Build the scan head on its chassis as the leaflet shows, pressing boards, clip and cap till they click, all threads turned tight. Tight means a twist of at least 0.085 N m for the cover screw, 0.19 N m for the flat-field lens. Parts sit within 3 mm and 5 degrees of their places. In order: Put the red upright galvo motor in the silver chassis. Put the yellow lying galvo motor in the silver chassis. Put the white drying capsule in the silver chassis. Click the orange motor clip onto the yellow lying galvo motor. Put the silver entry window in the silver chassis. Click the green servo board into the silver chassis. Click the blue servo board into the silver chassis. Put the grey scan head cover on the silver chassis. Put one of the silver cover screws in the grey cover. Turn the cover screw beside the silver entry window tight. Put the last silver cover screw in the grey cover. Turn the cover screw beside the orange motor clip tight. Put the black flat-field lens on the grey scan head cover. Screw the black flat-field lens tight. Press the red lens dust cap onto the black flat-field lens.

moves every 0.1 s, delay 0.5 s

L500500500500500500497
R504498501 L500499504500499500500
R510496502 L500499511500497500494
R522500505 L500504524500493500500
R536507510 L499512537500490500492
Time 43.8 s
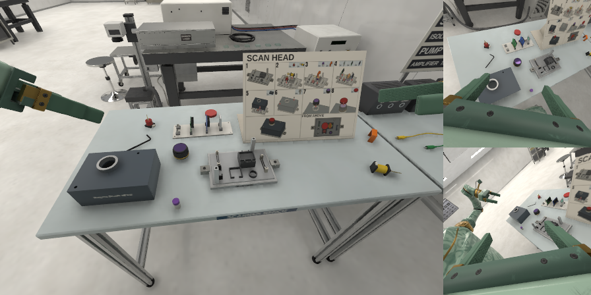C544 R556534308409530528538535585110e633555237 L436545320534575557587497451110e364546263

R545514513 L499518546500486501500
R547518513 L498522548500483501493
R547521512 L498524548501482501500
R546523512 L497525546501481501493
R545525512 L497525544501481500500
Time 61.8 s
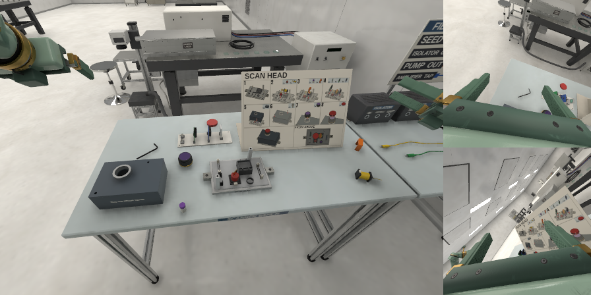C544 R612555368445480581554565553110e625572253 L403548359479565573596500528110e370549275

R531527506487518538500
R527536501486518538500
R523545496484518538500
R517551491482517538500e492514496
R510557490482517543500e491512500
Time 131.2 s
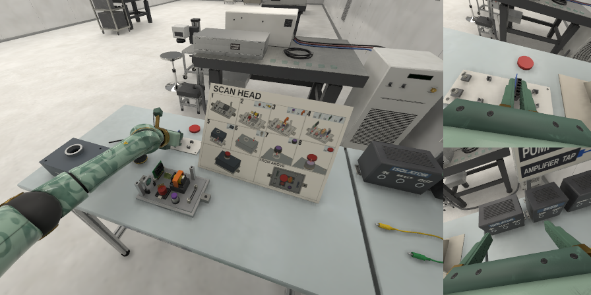C544 R645590315531564570592500460110e633537207 L454625399525557578595501469011e406587292

L502462494e491492500
L505456485
L509456475
L512462464
L515470457
L517479452
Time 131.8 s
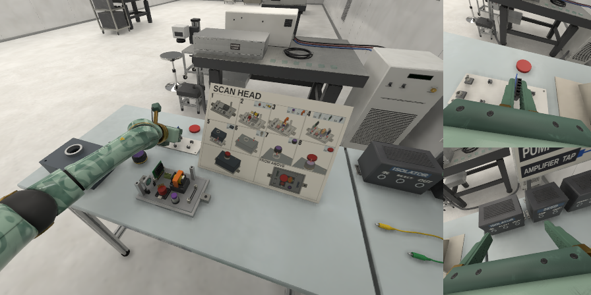C544 R645590315531564570592500460110e633537207 L454616398525557578595501469011e403584292

L519486449
L519494448
L519499448e498513488
L518505448e501517486
L518510448e503519485
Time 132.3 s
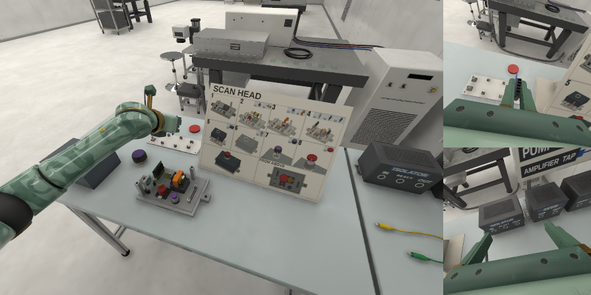C544 R645590315531564570592500460110e633537207 L460596381525557578595501469011e395582287

L518518451500500499500
L516525456
L512530466
L509532476
L505528486
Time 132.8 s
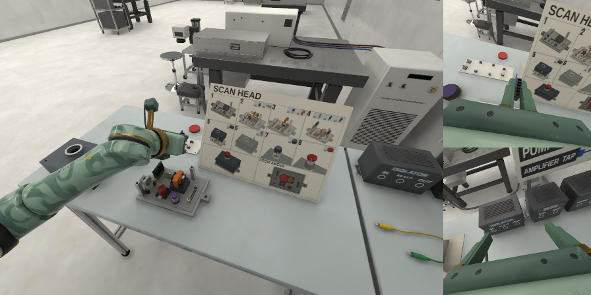C544 R645590315531564570592500460110e633537207 L469595353525557578595501469011e394589280

L502522493
L501514497
L500507499
L500503500
hold
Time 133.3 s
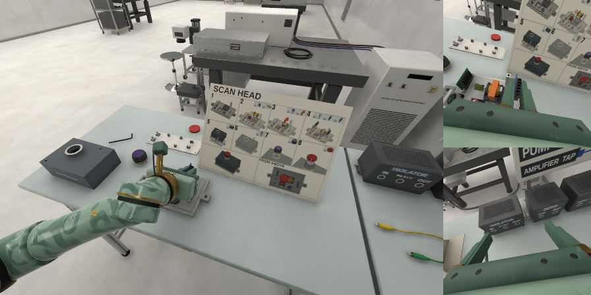C544 R645590315531564570592500460110e633537207 L476610335525557578595500469011e395599271

L500500500
hold
hold
L500504500
L500508501499501500500
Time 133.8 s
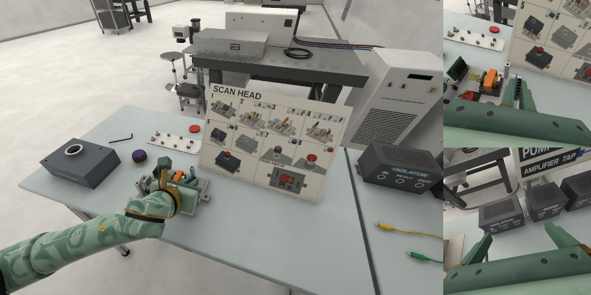C544 R645590315531564570592500460110e633537207 L476615334525557578595500469011e395599269

L499510500
L499508500
L500507500
L500505500
L500502500
hold
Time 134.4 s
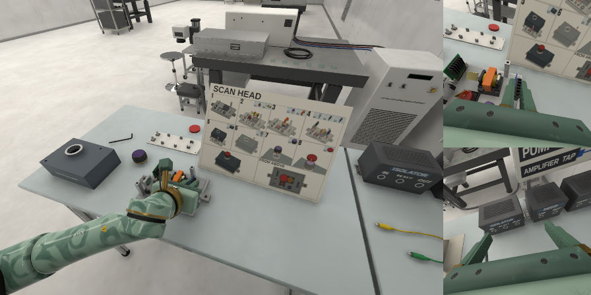C544 R645590315531564570592500460110e633537207 L476618334526558578595500469011e394599269

hold
L500503500
L500506500
L500507499
L499507499
L499507500
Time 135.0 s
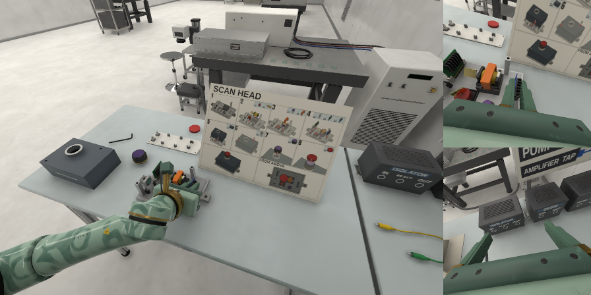C544 R645590315531564570592500460110e633537207 L476621334526558578595500469011e394599268

L499510500
L500512500
L500512500
hold
L499513500
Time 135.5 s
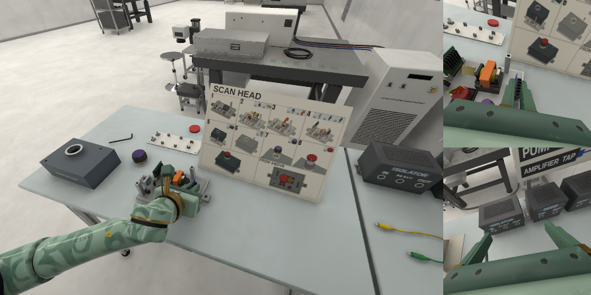C544 R645590316531564570592500460110e633537207 L476623335526557578595500468011e394600267

hold
hold
L499510500
L500507500
L500503500
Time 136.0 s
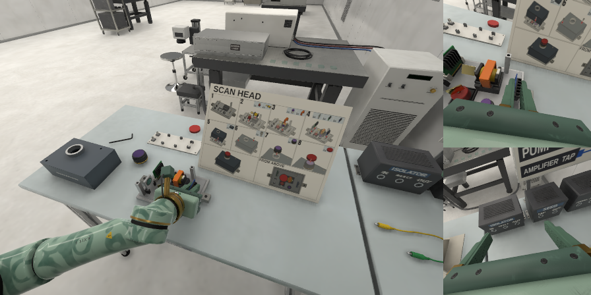C544 R645590316531564570592500460110e633537207 L476623335526556579595500468011e394600267

L499500500
L499498500
L499497500
hold
hold
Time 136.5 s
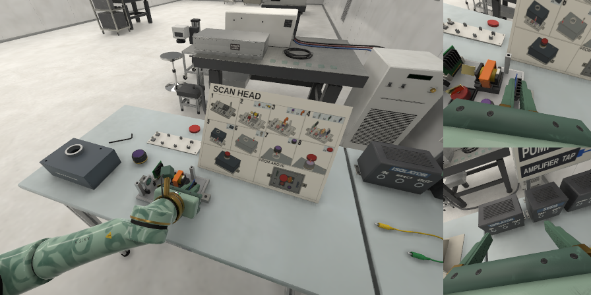C544 R645590316531564570592500460110e633537207 L476623334526556578595500468011e394600267

L500496500500499501510
L500496500500499501509
L500496500499500500500
hold
L499501499500500500500
hold
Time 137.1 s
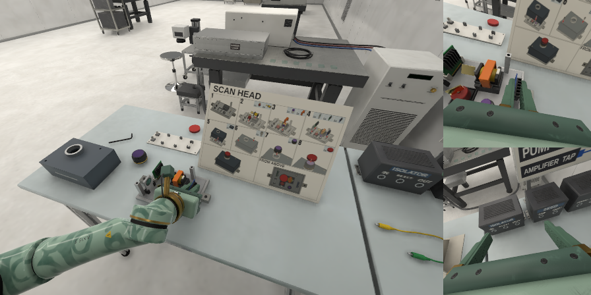C544 R645590315531564570592500460110e633537207 L476623334525557578595500469011e394600267

hold
hold
L500492500
L499483500500500500505
L496476501500499500500
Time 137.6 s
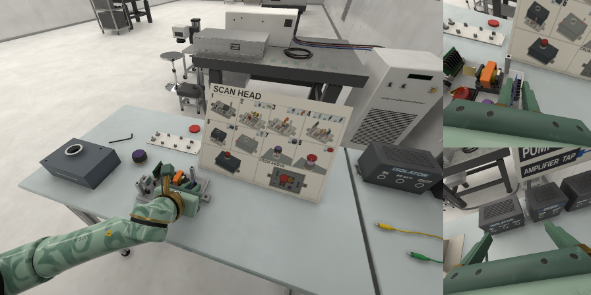C544 R645590315531564570592500460110e633537207 L476622334525557578595500469020e394600267

L490473503500498500512
L476476506500497500500
L460481510500495500513
L451486512500494500500
L448490512500493500514
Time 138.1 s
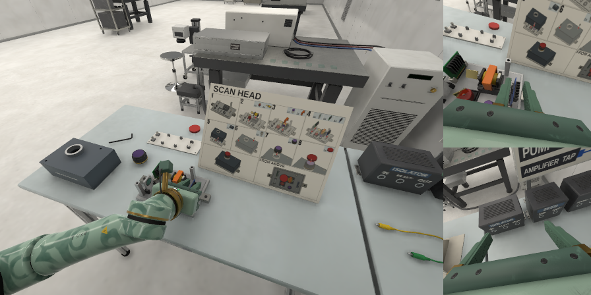C544 R645590315531564570592500460110e633537207 L475616334525557578595500469025e394599269

L447493512500493500500
L446495513500492500513
L446496513500492501500
L446497513500492501513
L446498513500491500500
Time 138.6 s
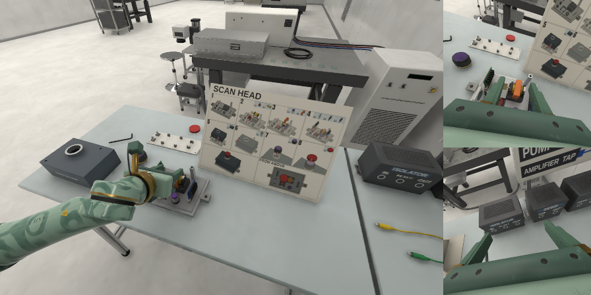C544 R645590315531564570592500460110e633537207 L455607339518557580598500478064e380586266

L446499513500491500505
L446499513500492500500
L445499513500492500500
L446500513500492500500
L446501513500492501500
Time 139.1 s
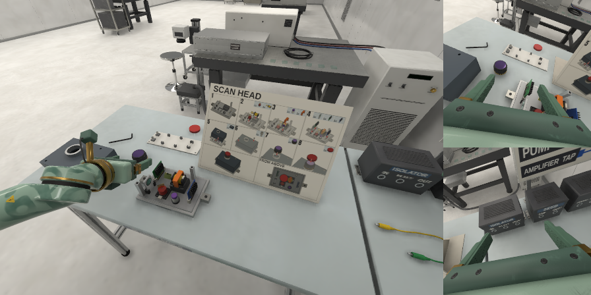C544 R645590315531564570592500460110e633537207 L425605347506557582600500493090e366568256

L447502513500492501500
L448503513500493500500
L454503512500494500500
L461503510500495501500
L471504508500497500500
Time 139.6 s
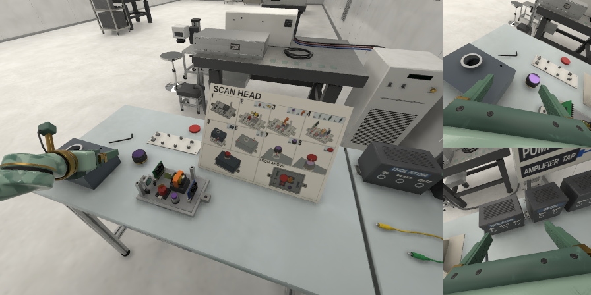C544 R645590315531564570592500460110e633537207 L396605354493557582600500508095e361555250

L479504507500498500500
L488503505
L495503503
L498502501500499500500
hold
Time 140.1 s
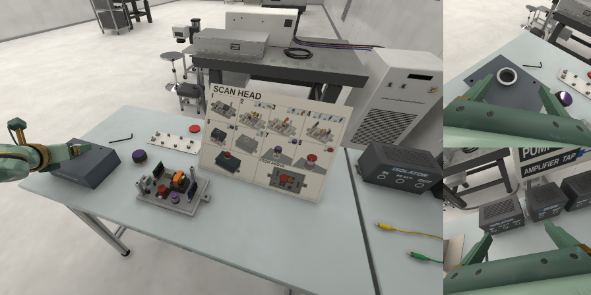C544 R645590315531564570592500460110e633537207 L373607360486557581598500518095e360553249

hold
hold
hold
L499505505501500500490
L497511511501499501485
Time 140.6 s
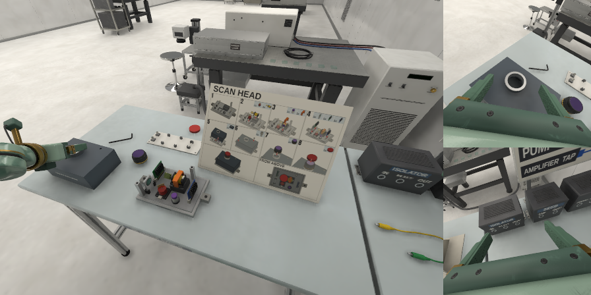C544 R645590315531564570592500460110e633537207 L370608361484558580598500519095e361555250

L496514515
L496513515
L497510510
L499505505
hold
L500500500
hold
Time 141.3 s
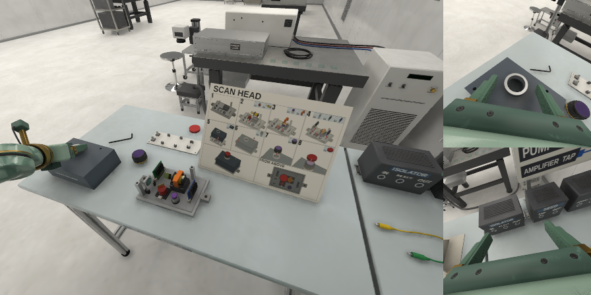C544 R645590315531564570592500460110e633537207 L369613366483557580598500520080e363562254

L500500500
L500500500
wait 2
L500500500501500500460
L500500500500500500460
L500500499500500500460
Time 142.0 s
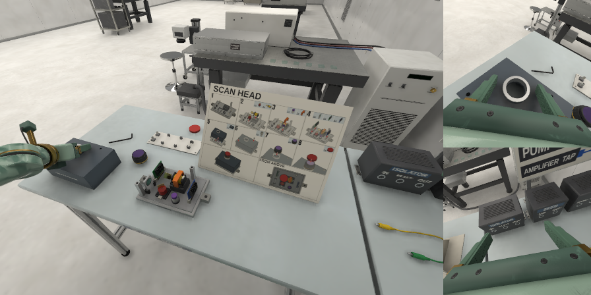C544 R645590315531564570592500460110e633537207 L368615369483557580598501520080e364564256

L500500500500500500490
L500495499500500500490
L500487499500500500490
L505474499
L515462496
L527458492
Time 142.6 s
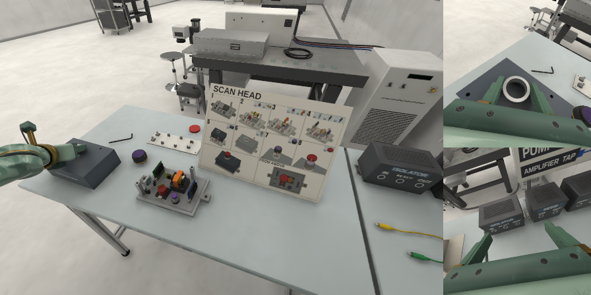C544 R645590315531564570592500460110e633537207 L368615369483557581598500520054e364564256

L537463489
L545472488
L550479487
L553484486
L554488486500500499500
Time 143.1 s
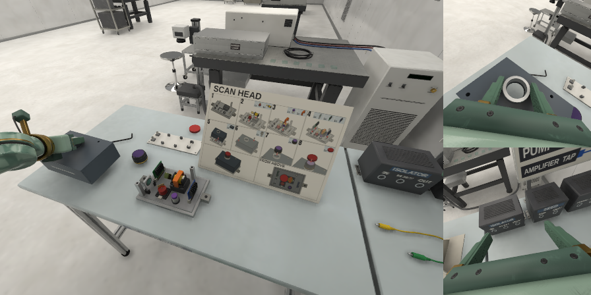C544 R645590315531564570592500460110e633537207 L374602367483557581598501520054e362558254

L554490486
L554493486
L555495485
L555496485
L555497486
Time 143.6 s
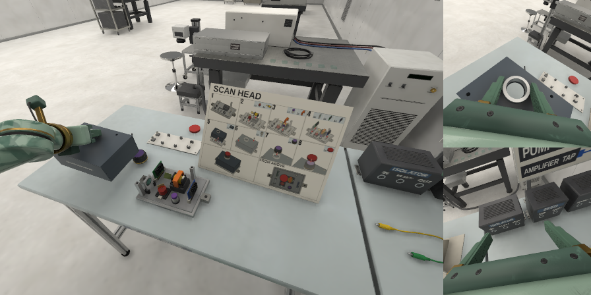C544 R645590315531564570591500460110e633537207 L400592360483557580598501521054e365562259

L554499486e541536529
L551501486500499499500e544534526
L545503487e542528520
L537503490
L528504492
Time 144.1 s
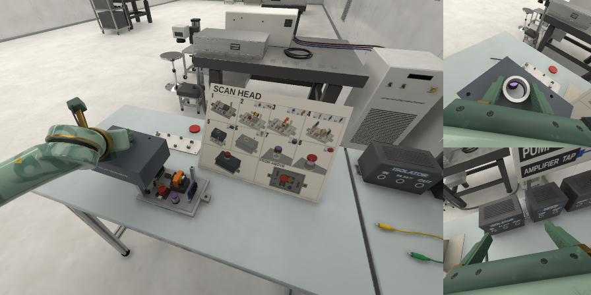C544 R645590315531564570591500460110e633537207 L429590352483557580598501521054e378577273

L518504495
L509504497
L503503498
hold
hold
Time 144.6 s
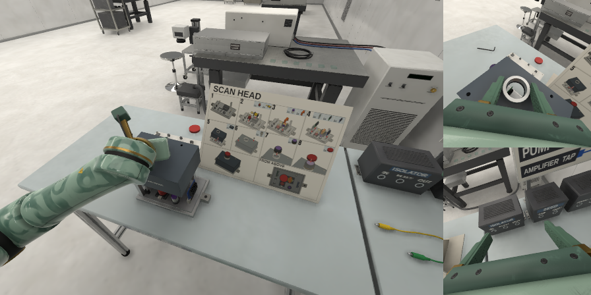C544 R645590315531564570591500460110e633537207 L451592346482557580598500522054e398591282

L500499499
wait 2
L500502500498500499500
L500507500497500499500
L500514500
L500520499499500500500
L500523499
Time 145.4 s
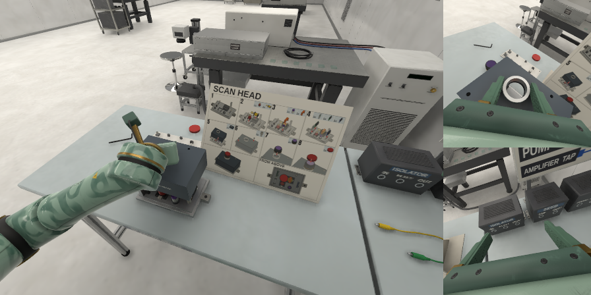C544 R645590315531564570592500460110e633537207 L453593345482557580598500521054e400592282

L500523499
L500521499
L500517499
L500510499
L500505499
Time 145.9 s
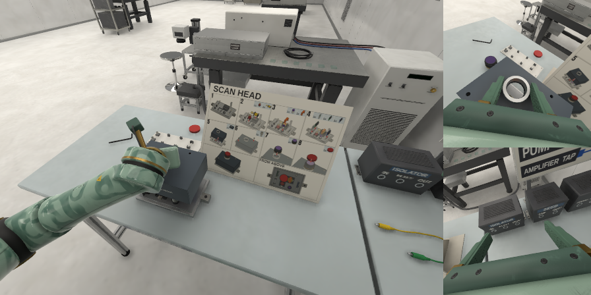C544 R645590315531564570592500460110e633537207 L453601346482560578598500522054e398593280

L500501499
L500500499
hold
hold
hold
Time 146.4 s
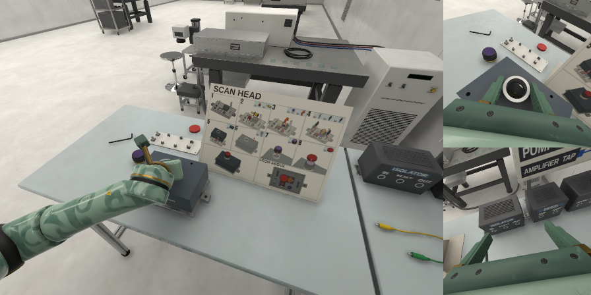C544 R645590315531564570592500460110e633537207 L453610346482560578598501522054e396593278

L500500499500500499500
L500502499
L500503499
L500504499
L500504499
L499503499
hold
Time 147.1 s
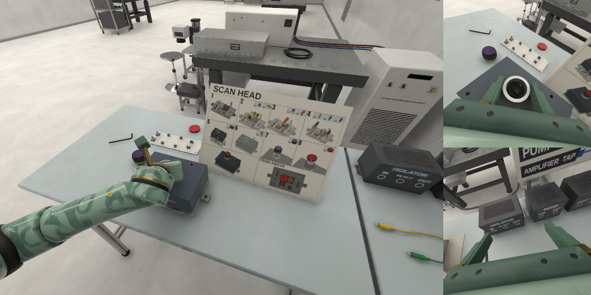C544 R645590315531564570592500460110e633537207 L453611346483560578598500522054e396593278

hold
L500502500500500500510
L500502500500500500508
hold
hold
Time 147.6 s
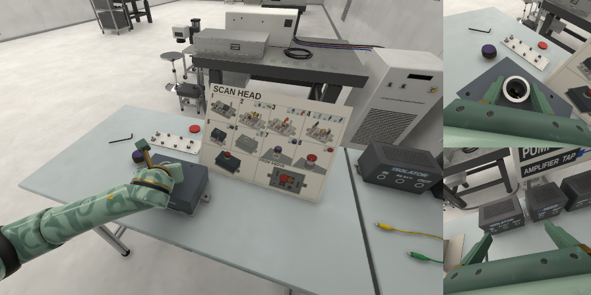C544 R645590316531564570592500460110e633537207 L453613346483560578598500522054e395594278

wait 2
L499494500
L499487501
L495478503
L489474507
L478476515
